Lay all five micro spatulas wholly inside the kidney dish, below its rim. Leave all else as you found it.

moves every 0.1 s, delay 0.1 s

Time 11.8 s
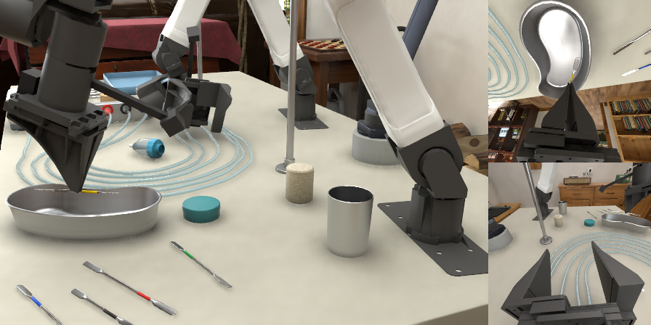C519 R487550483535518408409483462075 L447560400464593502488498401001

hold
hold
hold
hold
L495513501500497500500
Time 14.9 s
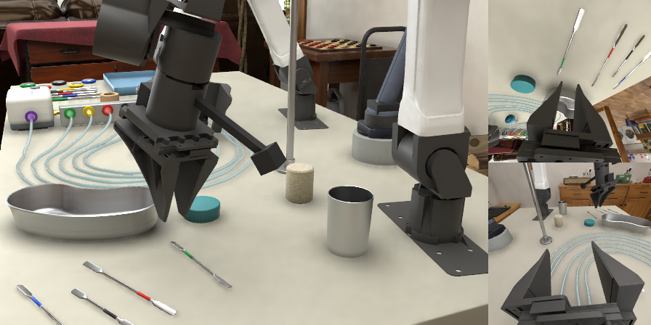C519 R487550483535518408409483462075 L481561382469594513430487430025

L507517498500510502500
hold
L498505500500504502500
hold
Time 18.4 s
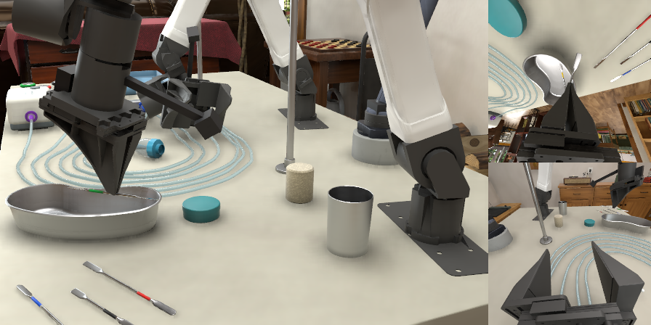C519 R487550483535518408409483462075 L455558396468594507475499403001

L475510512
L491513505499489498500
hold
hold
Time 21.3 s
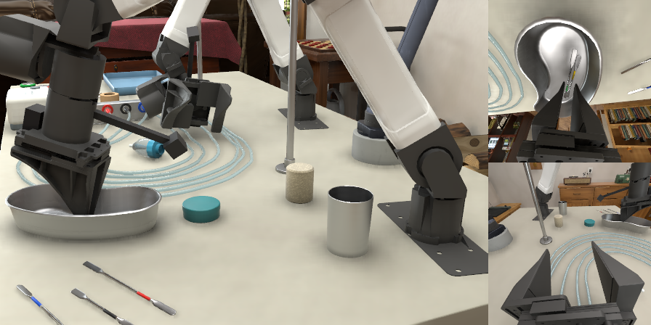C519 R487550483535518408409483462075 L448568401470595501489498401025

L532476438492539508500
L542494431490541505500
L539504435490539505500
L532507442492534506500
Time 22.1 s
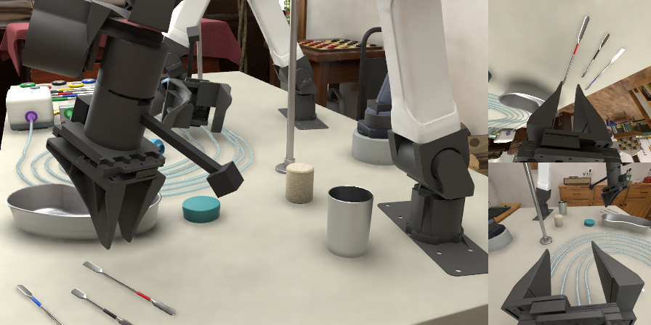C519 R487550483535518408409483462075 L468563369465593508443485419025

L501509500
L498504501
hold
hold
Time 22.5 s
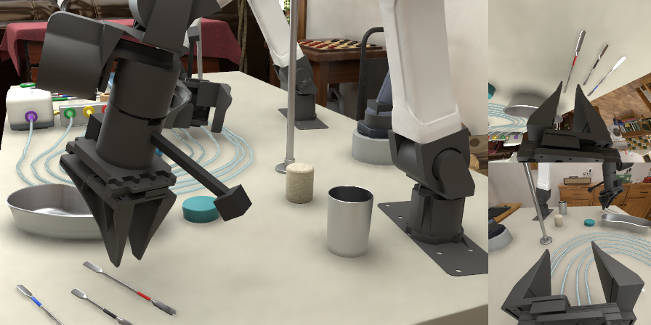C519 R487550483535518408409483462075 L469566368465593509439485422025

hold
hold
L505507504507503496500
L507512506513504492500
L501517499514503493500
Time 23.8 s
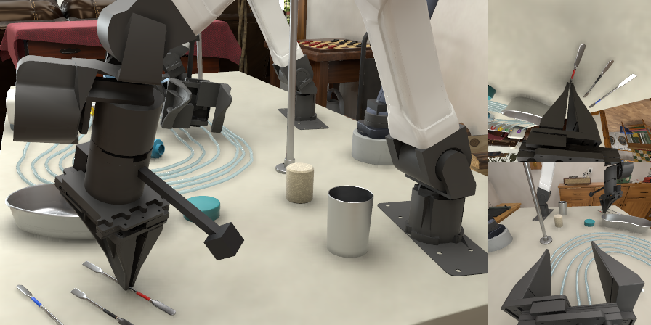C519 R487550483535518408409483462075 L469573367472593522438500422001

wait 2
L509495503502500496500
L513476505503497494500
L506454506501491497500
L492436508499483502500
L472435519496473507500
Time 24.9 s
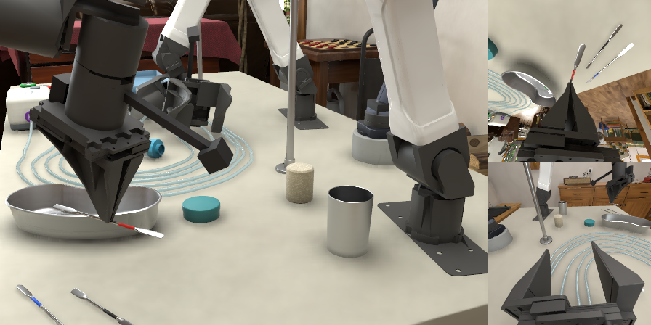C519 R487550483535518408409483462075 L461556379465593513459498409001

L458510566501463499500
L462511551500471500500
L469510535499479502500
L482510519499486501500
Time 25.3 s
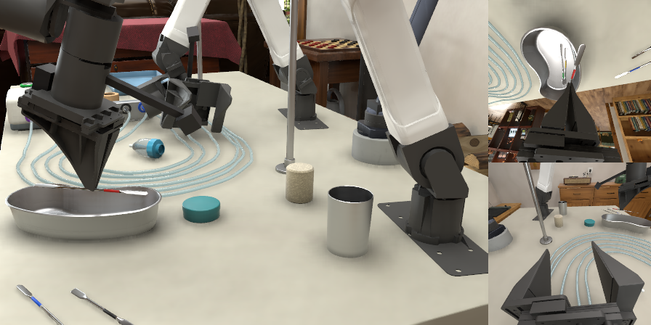C519 R487550483535518408409483462075 L450558401465593505485500401001

L491511506499490500500
L496510500499494499500
hold
hold
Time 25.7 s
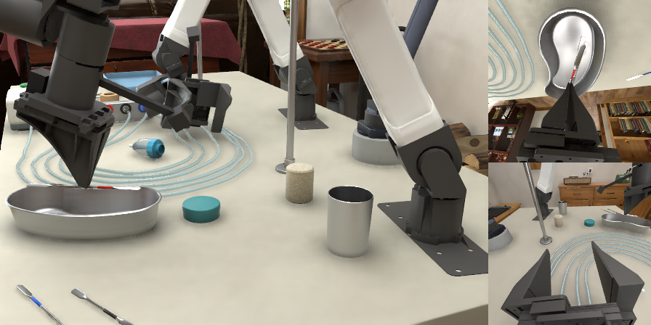C519 R487550483535518408409483462075 L448560404465594502493499400001

hold
L495513499499497501500
L494521500500497501500
L496531501
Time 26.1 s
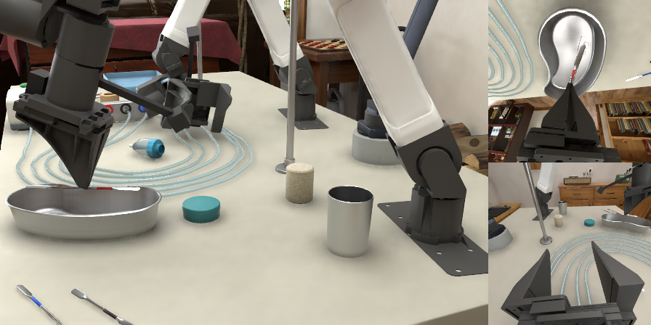C519 R487550483535518408409483462075 L447560404463593502494499400001

L500539500
L502542500500498497500
L502538500499498497500
L500530500
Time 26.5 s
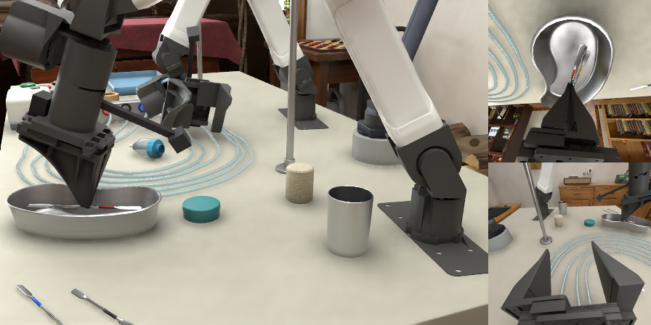C519 R487550483535518408409483462075 L448568404465594502495500400001

L501523499499499498516
L501517499
L501514499
hold
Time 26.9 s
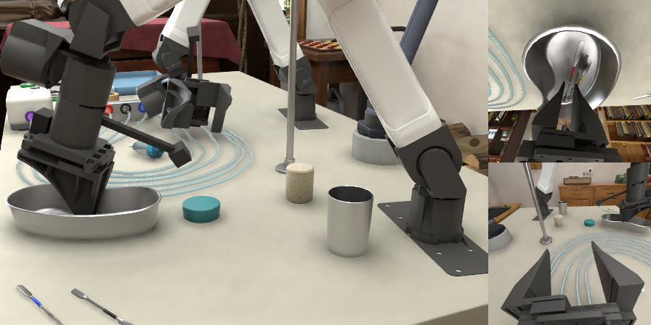C519 R487550483535518408409483462075 L448572404465594501495500400017

hold
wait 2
L508496500499501496500
L511480499499503495500
L507461495499508498500
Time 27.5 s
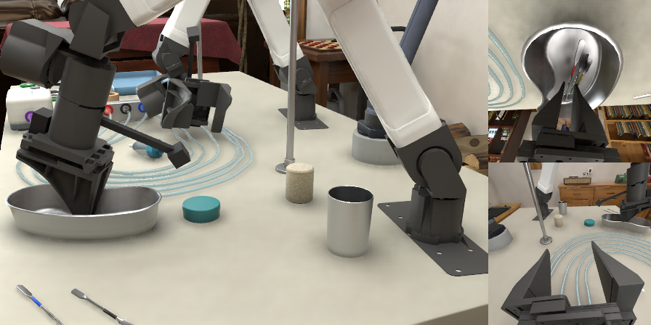C519 R487550483535518408409483462075 L448572404465594501495500400017

L499445488498514504508
L499448472497522508500
L508459455495528508500
L519473437494531506500
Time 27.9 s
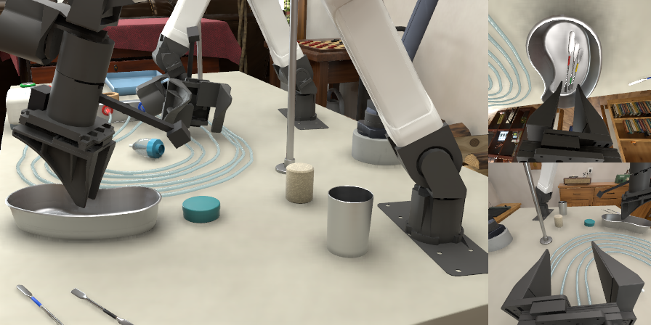C519 R487550483535518408409483462075 L449560399463593504482497402025

L529488428492534503500
L534500426491536501500
L532503427491537502500
L524502431492534505500
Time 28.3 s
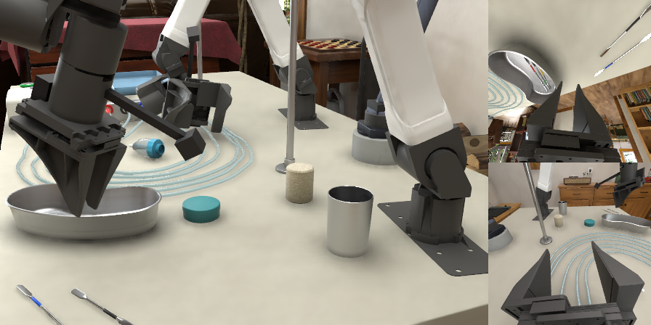C519 R487550483535518408409483462075 L458559376464593506459490409025

L515502437493528508500
L511511453495521506500
L509520471498515504500
L507522487500511501500
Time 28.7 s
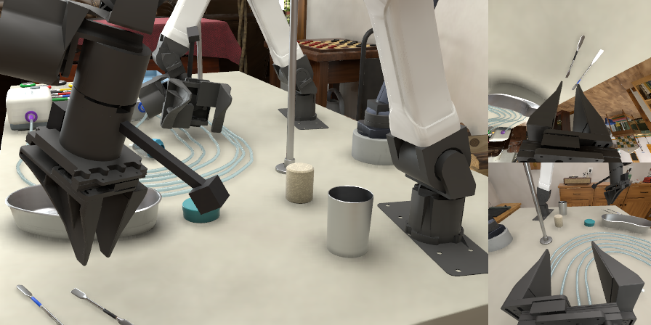C519 R487550483535518408409483462075 L464562360464593508444485418025

L505520498501508500500
L501515501501505500500
L500512502
hold
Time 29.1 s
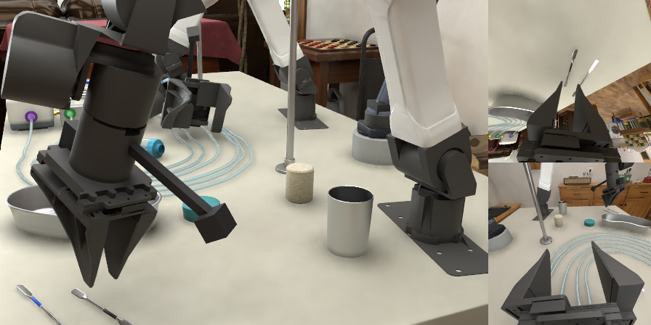C519 R487550483535518408409483462075 L465566358464593509439484422025

hold
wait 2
L507511507509502494500
L509514510514502490500
L502518503515502491500
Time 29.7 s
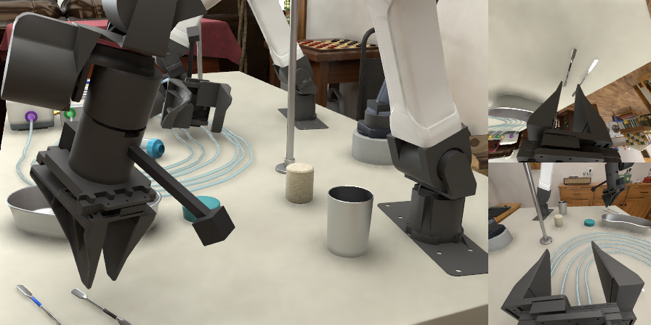C519 R487550483535518408409483462075 L465566358464593511439485422025

L491518493512501495500
L493520492509500497500
L499522498506500497500
L504521503505501497500
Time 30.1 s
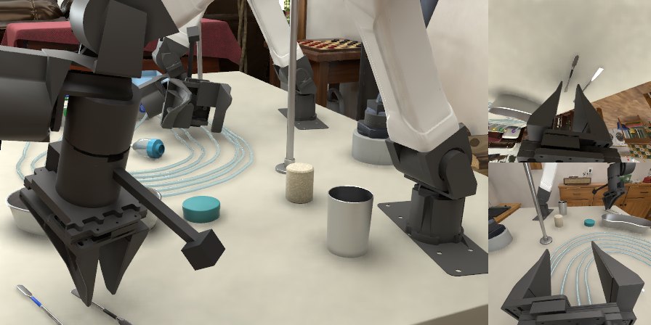C519 R487550483535518408409483462075 L464572357470593520438497421025

L505518506504501497500
L505515505
L505515505503501498474
hold
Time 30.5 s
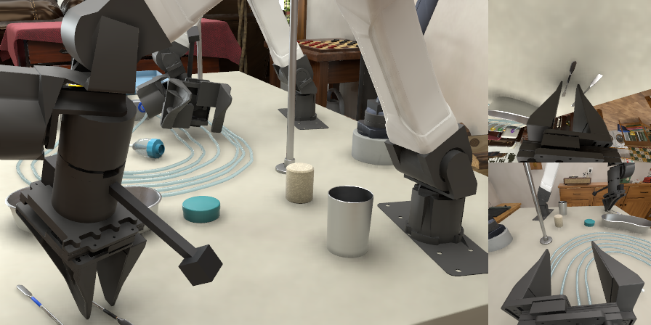C519 R487550483535518408409483462075 L464573357471593521438499421025

hold
hold
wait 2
L507497505503500497500
L510479507503499496500
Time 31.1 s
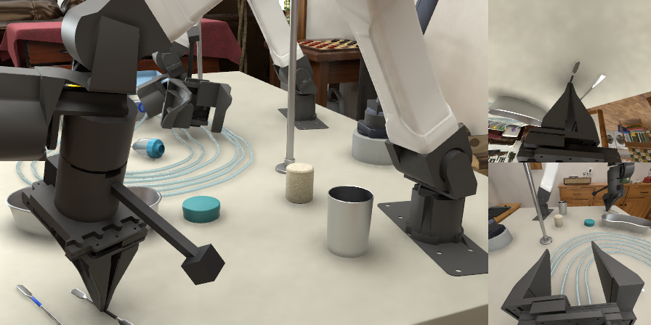C519 R487550483535518408409483462075 L465573358472593523438500421001

L505458506501494497500
L495440507499488500500
L480438516496480505500
L472448532495473507500
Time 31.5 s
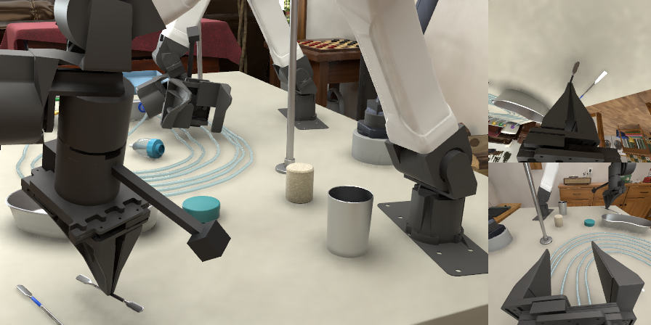C519 R487550483535518408409483462075 L464564359472594522444502417001

L472466554497468505500
L472484569499465502500
L471498573500462500500
L472505573500462499500
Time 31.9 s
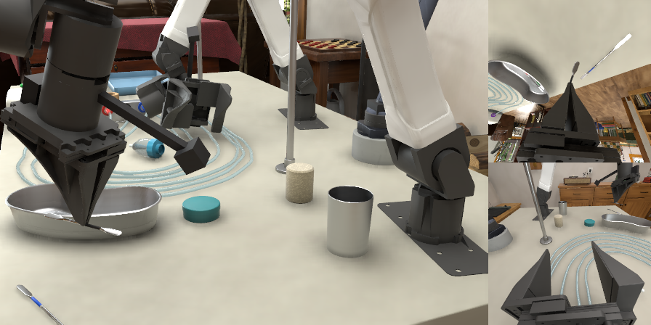C519 R487550483535518408409483462075 L456556377465593512464499407001

L471506568500465500500
L470508561499470501500
L472509545
L478510530
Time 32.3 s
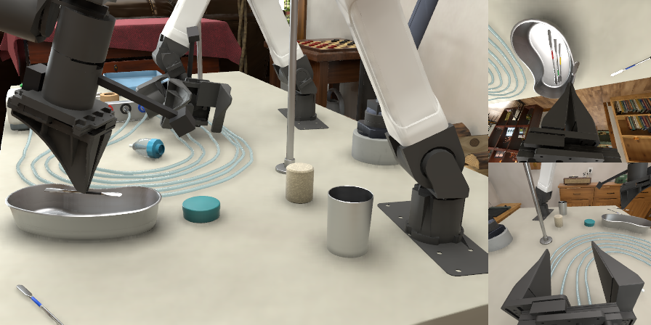C519 R487550483535518408409483462075 L450558396464593505484499401001

L488510514499489500500
L494510504
L496508499499495499500
L496506498
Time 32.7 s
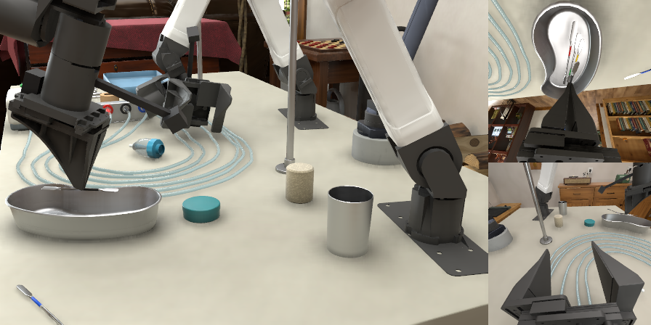C519 R487550483535518408409483462075 L447560402464593501493499400001

hold
hold
L494513499500498501500
L493520500501497502500
L495530500
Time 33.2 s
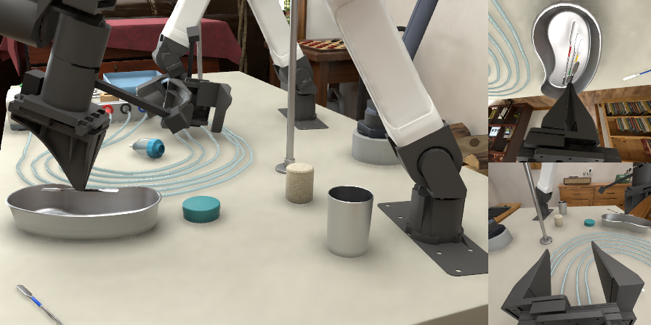C519 R487550483535518408409483462075 L447560402464593501494499400001

L501539499500498499500
L504541499500498497500
L504537499
L503531499500498498500
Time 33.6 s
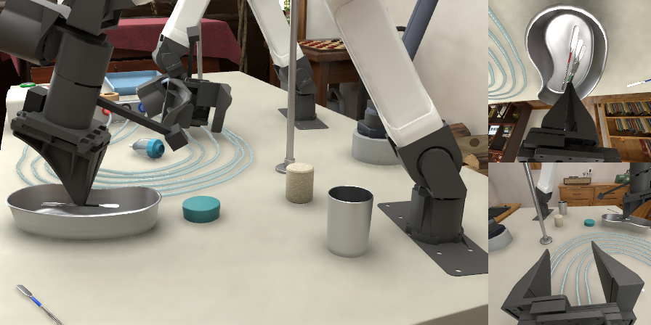C519 R487550483535518408409483462075 L448568402464593501495499400001

L503525499500499498516
L501519499
L500515499500499499500
hold
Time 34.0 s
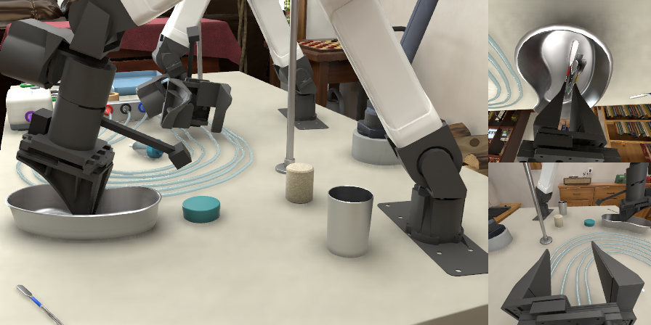C519 R487550483535518408409483462075 L448572402465594501496499400017

hold
hold
L508493500500501496500
L512473499500505495500
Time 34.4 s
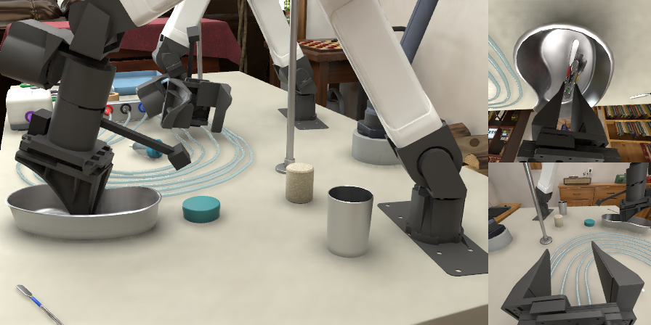C519 R487550483535518408409483462075 L448572402465594501496499400017

L506453491499513499500
L497439480497522504508
L497446460496532507500
L504461439495538507500
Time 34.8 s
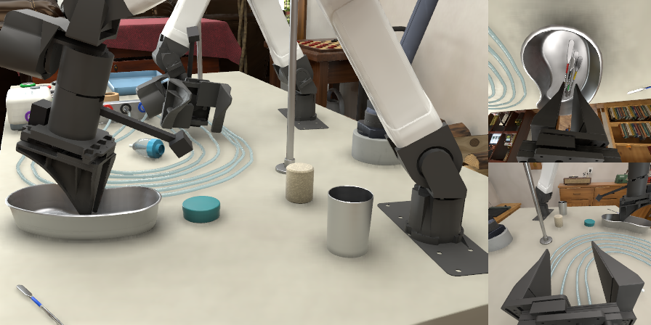C519 R487550483535518408409483462075 L449566401468595503489499401025

L511481422493543504500
L512496413492546503500
L506505413491544505500
L499511420492540507500
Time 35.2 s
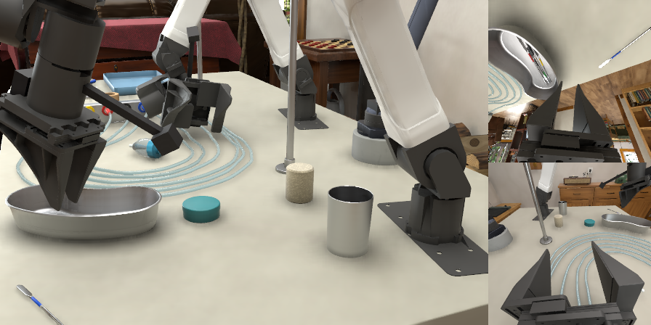C519 R487550483535518408409483462075 L449557380463593507461492408025

L498524440495531505500
L501537461498522502500
L503538481500515499500
L504532496
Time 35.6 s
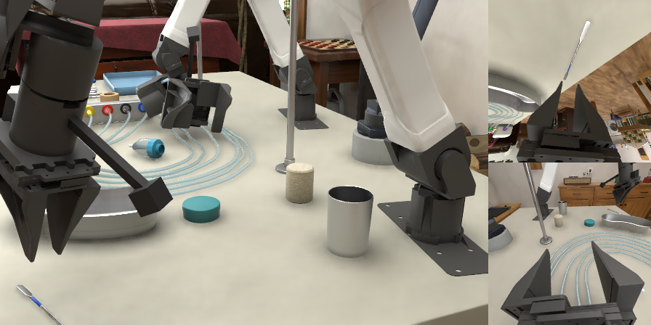C519 R487550483535518408409483462075 L452561358462592511439484423025

L504523503502507498500
hold
L499511502
hold
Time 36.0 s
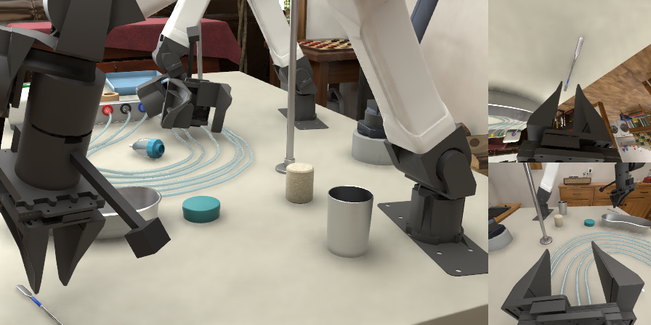C519 R487550483535518408409483462075 L453566357464592514433485427025

hold
hold
L507513508508503493500
L511516511513504489500
L503519505514504490500
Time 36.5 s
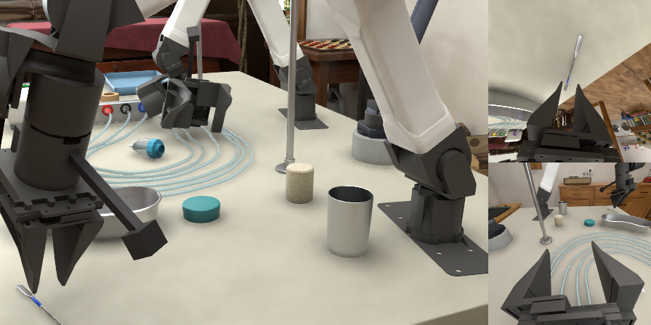C519 R487550483535518408409483462075 L454568357466593517432488428025

L492519496511503495500
L493521493508502497500
L499524497506501497500
L505523501
